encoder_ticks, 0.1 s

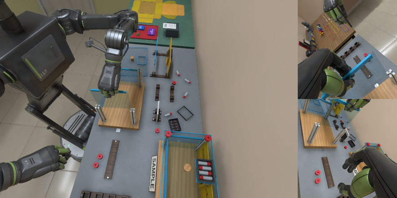R joints 63 85 -48 109 120 -73 -42, 390 -324 312, 3 8 -100, 42 90 9, 32, tips 16 23 124, 24 71 126, 6 70 125, -10 40 66, -21 39 60. L joints 90 28 -71 103 100 -71 -6, 416 -21 337, -3 -1 -100, -14 99 -1, 0, tips 16 -36 123, 23 -50 125, 6 -47 124, -10 -43 56, -22 -42 51. Torso joints 452. Base. Camera 711 -321 892, -20 52 -83, 92 39 3
2765,3015,1499,3291,3416,1220,1572,32,16,23,124,24,71,126,6,70,125,-10,40,66,-21,39,60,3076,2367,1237,3216,3186,1238,1981,0,16,-36,123,23,-50,125,6,-47,124,-10,-43,56,-22,-42,51,452,0,0,2048

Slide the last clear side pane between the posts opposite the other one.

2765,3015,1499,3292,3416,1220,1572,32,16,23,124,24,71,126,6,71,125,-10,40,66,-21,39,60,3072,2363,1240,3204,3197,1232,1963,0,16,-54,116,21,-44,122,5,-36,118,-10,-43,56,-21,-41,52,453,0,0,2048
